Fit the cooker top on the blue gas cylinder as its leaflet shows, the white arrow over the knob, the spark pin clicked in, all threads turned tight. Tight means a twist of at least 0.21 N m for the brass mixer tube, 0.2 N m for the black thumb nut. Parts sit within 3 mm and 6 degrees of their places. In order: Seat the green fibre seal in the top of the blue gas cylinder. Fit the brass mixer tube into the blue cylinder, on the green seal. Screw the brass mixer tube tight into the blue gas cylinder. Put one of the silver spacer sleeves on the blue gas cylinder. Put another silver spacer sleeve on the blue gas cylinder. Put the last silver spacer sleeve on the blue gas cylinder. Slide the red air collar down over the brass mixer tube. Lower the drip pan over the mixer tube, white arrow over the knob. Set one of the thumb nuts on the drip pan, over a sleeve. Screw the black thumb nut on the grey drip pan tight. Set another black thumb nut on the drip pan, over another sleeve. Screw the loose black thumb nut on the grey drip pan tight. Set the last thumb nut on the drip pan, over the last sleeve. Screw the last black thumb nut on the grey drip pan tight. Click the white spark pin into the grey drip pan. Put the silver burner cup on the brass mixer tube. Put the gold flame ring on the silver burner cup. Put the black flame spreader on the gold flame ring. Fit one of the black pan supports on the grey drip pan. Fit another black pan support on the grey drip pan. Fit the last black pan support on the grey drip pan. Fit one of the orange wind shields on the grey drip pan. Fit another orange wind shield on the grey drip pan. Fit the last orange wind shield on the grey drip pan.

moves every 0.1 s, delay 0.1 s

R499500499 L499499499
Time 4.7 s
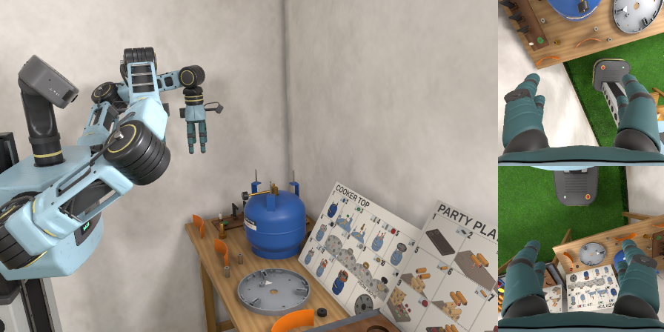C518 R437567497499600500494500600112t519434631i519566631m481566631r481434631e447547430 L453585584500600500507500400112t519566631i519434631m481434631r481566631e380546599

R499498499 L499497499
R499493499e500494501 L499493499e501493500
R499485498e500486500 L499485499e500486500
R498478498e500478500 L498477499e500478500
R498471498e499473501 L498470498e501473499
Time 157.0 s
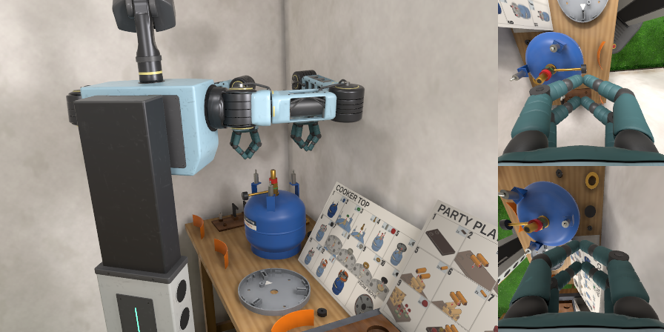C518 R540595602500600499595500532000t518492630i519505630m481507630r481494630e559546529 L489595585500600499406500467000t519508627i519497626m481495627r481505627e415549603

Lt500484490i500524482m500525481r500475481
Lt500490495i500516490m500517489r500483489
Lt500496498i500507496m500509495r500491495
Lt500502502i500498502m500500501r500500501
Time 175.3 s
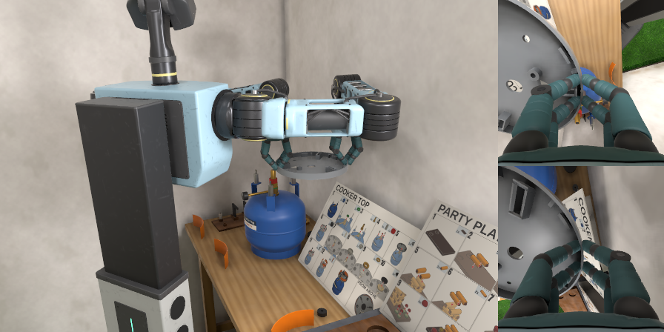C518 R567595559499600500599501510000t519494630i519507631m481507630r481494631e567546481 L514595553500600501401500489000t519506630i519493630m481493630r481506630e448552589

B516526566
L496499501 B516526566
B514523559
R501498494501500500500 B511518546
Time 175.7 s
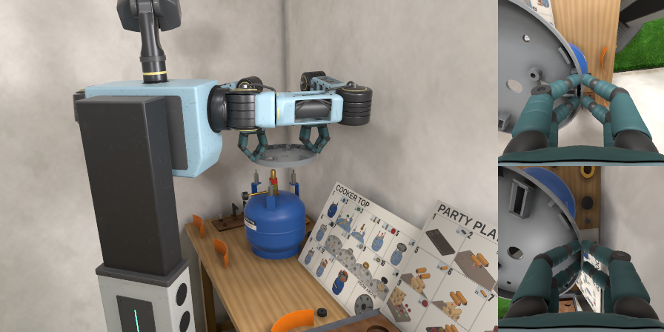C518 R546595594500600499596500528000t519494630i519507631m481507630r481494631e563546514 L496595579500600500404500471000t519506630i519493630m481493630r481506630e426552599

B506511528
hold
hold
hold
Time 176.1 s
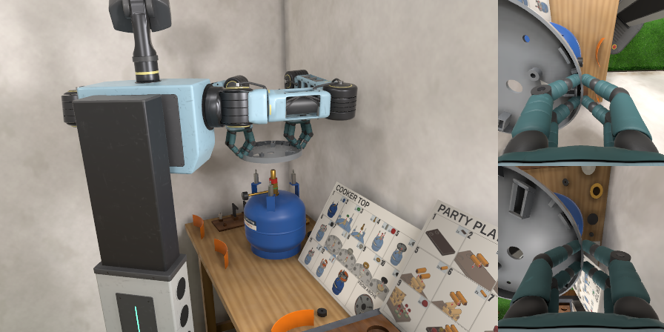C518 R537595604500600500594500535000t519494630i519507631m481507630r481494631e558546530 L488595586500600500406500465000t519506630i519493630m481493630r481507630e414552603

hold
hold
hold
hold
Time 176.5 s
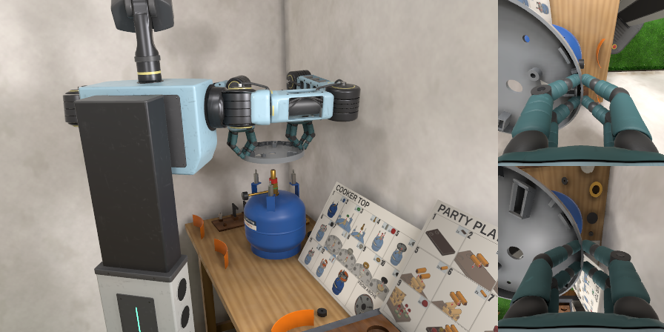C518 R538595604500600500594500535000t519494630i519507631m481507630r481494631e558546530 L488595585500600500406500465000t519506630i519493630m481493630r481506630e415552603

hold
hold
hold
hold
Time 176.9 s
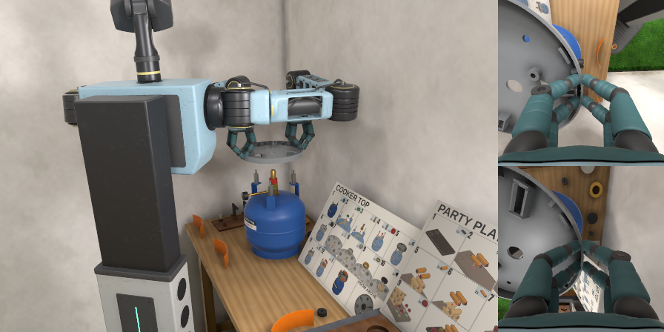C518 R538595603500600500594500535000t519494630i519507631m481507630r481494631e558546530 L489595585500600500406500465000t519506630i519493630m481493630r481507630e415552603

hold
R498504499 L498505499
R499511499 L499512499
R500519499 L499520499
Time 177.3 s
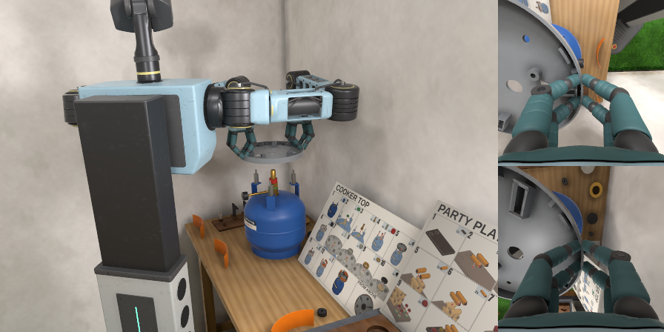C518 R538596603500600500594500535000t519494630i519507631m481507630r481494631e558546530 L489596585500600500406500465000t519506630i519493630m481493630r481507630e415552602

R500522499 L499523500m500529481
R499520499 L499521500
R499515499 L498516500
L498509499
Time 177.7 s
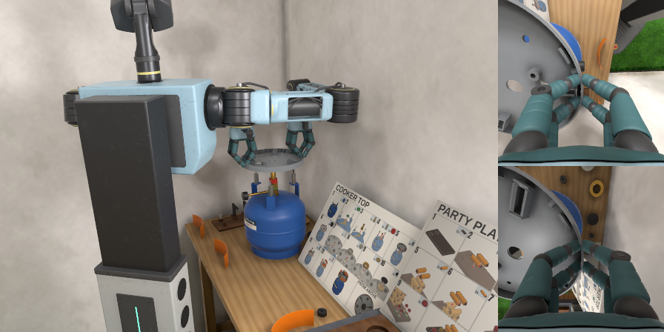C518 R539604604500600500594500535000t519494630i519507631m481507630r481494631e558548530 L489603585500600500406500465000t519506630i519493630m481493630r481507630e414556602

hold
L498500499
hold
hold
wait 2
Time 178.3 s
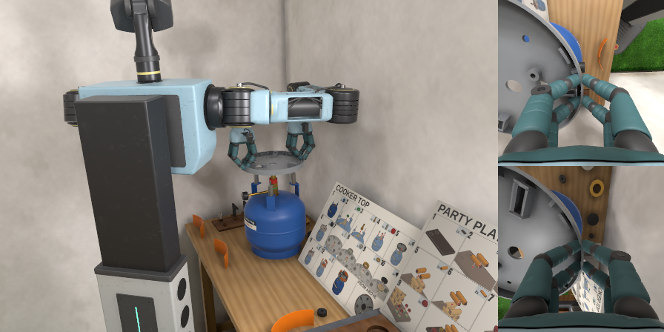C518 R539605603500600500594500535000t519494630i519507631m481507630r481494631e558548529 L489605585500600500406500465000t519506630i519493630m481493630r481507630e414556602

R499503499 L498503499
R499508498 L498508498500500500500
R499512497 L498512498
R499513497 L498514498
R499512498 L498512498
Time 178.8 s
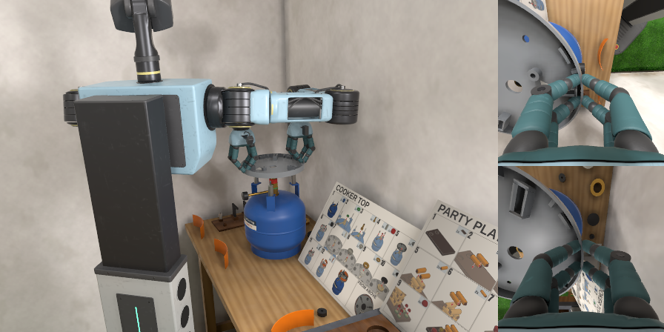C518 R539608603500600500594500535000t519494630i519507631m481507630r481494631e558549529 L489608585500600500406500465000t519506630i519493630m481493630r481507630e414558602

R499510498 L498510499
R499505499500500500500
hold
L498500499
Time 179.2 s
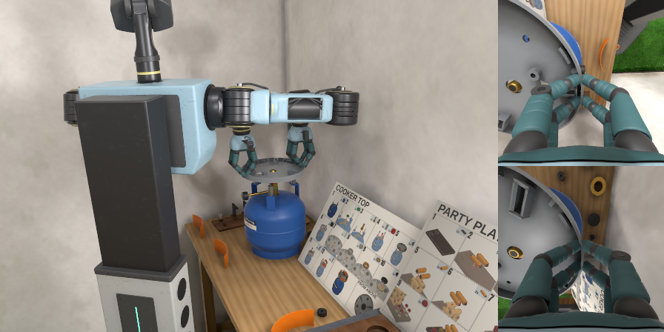C518 R539611603500600500594500534000t519494630i519507631m481507630r481494631e558550529 L489611585500600500406500465000t519506630i519493630m481493630r481507630e414559602

hold
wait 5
R498500499 L498500499
R498503500 L498503499
R498506500 L498506499
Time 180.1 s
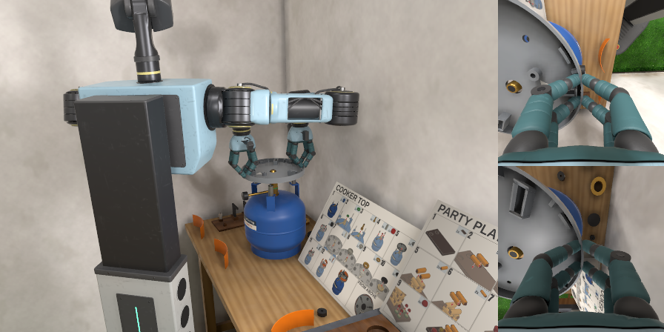C518 R539612603500600500594500534000t519494630i519507631m481507630r481494631e558550529 L489612585500600500406500465000t519506630i519493630m481493630r481507630e414559602

R499507500 L498507499
R499508499t499518489i501472483r501530479 L498508499
R499508499 L498509499
R499507499500500500500 L498508499
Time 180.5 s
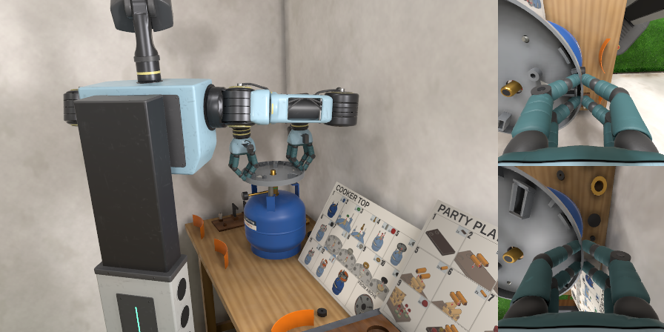C518 R539615603500600500594500535000t518494630i519507631m481507630r481494631e558551530 L489615585500600500406500465000t519506630i519493630m481493630r481507630e414561601

R499505499 L498505499
L498502499
Lt499480488i501528481m501529480r501476485
hold
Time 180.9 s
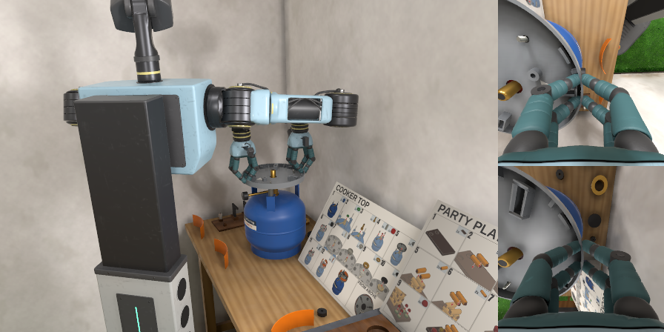C518 R539617603500600499594501534000t518494630i519507631m481507630r481494631e558551530 L489616585500600500406500465000t518506630i519493630m481493630r481507630e414562601

Li501528481m501528481r501476485
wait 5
R499500499t500509495i500485493m500485492r500516491 L498501499t500489495i500515492m500515492r500487494
Rt500501500i500501500m500499500r500499500 L498501499499499500500t499500500i500499500m500499500r500499500
Rt500498500i500502500m500502500r500498500 Lt500502500i500498500m500498500r500502500
R498499499t500496500i500504500m500504500r500496500 L499499499499500500500t500504500i500496500m500496500r500504500
R498492499i500504500m500504500 L499493500t500504500r500504500
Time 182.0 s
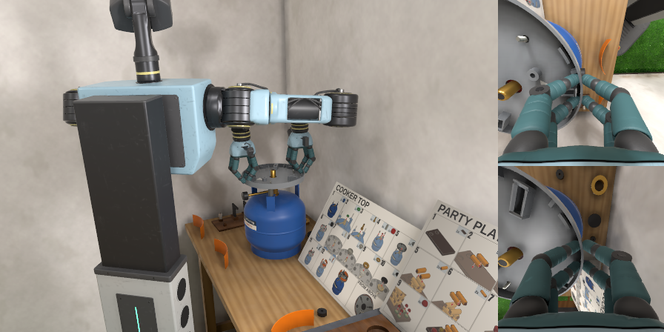C518 R539617603500600499594500534002t518491630i519510631m481509631r481491631e558551530 L489616585500600500406500465002t518509630i519490631m481491630r481509631e414562601

R498485499r500497500 L498485500
R499481499t500498500r500497500 L494477501m500498500r500502500
R499482499499501500500t500498501i500502500m500502500r500497500 L487475504i500499500m500498500r500502500
R500483499499502500500t501498501 L474484511t500502500i500498500r500502500e478493516
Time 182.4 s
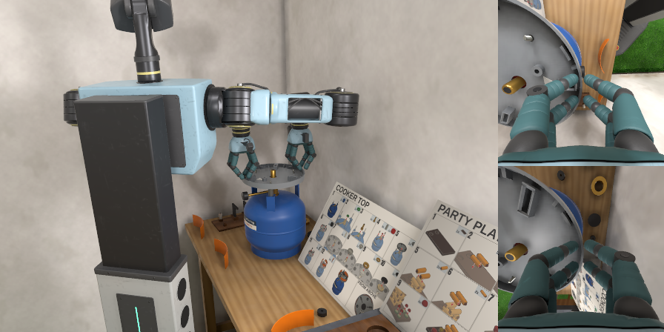C518 R539613603500600500594501535008t518489630i519513631m481512631r481488631e558551529 L488612585500600499406500465007t518512630i519488630m481488631r481512631e413560602

R502482498499503500500t501498501 L461498519m500498500
R506481496499504500500 L449515525
R510481494499504500500 L443527528t500501501
R515487491499504500500 L440536528i500499501
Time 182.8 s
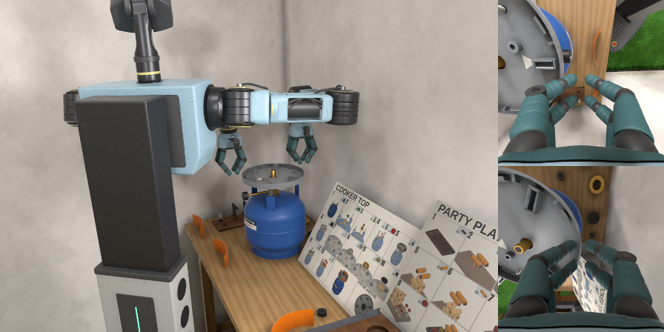C518 R540607602499600498595501531011t519487631i519514631m481513631r481487631e558549529 L476611591501600499406500465011t518513630i519487630m481486631r481513631e403560607

R518494489498504500500 L441540527r500501500
R520502489498504499500 L442542527
R521507489498504499500 L442542527e443510502
R520510489499504499500 L442543527e444507499
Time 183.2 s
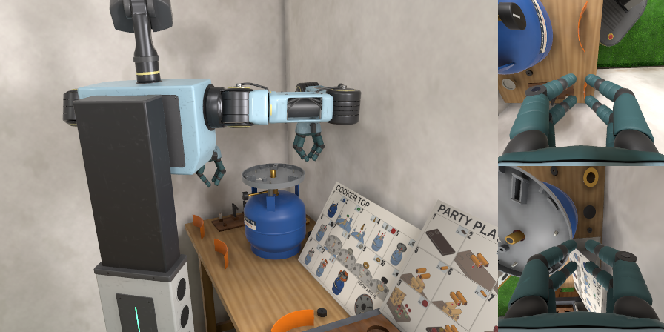C518 R547606599499600496596502526011t519486631i519514631m481514631r481486631e559548525 L454626601501600499406500465012t518514631i519486631m481486631r481514631e378566611

R520511489499504500500 L442542527
R518512489499504500500 L444542526
R517512490499504500500 L447539525
R514512492499504500500 L454535522
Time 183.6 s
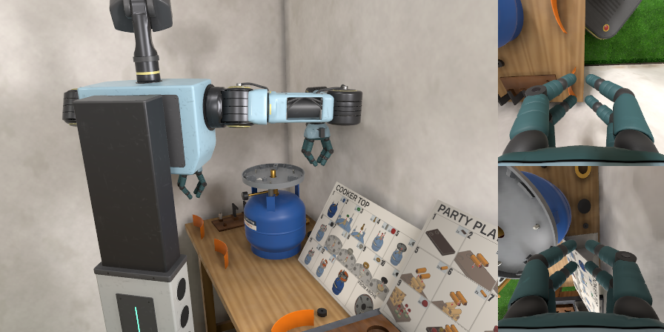C518 R554610596499600495598502522011t519486631i519514631m481514631r481486631e559548522 L436640610500600499406500465012t518514631i519486631m481486631r481514631e361568608

R511512494 L462531518
R506510496499502500500 L473525512
R503507497 L482520507
R501504498500501499500 L490512503
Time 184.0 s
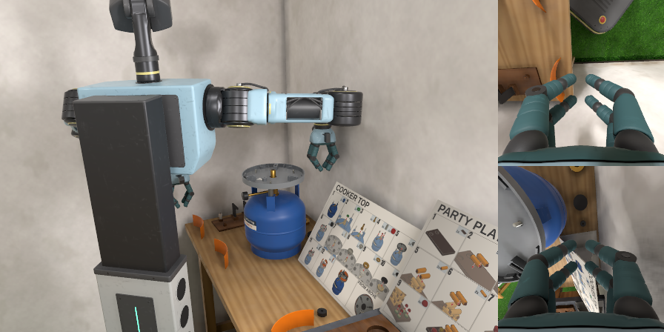C518 R557613595499600494598502519011t519486631i519514631m481514631r481486631e559549522 L425650614500600499406500465012t518514631i519486631m481486631r481514631e353570605

hold
R499500499
hold
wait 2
L500500500
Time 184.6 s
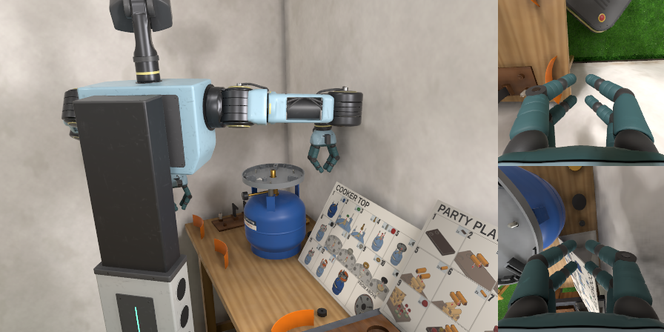C518 R557614595499600494598502519011t519486631i519514631m481514631r481486631e559549522 L424651615500600499406500465012t518514631i519486631m481486631r481514631e353570605

hold
hold
L500499500
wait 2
L500499499
L506498498501503499500
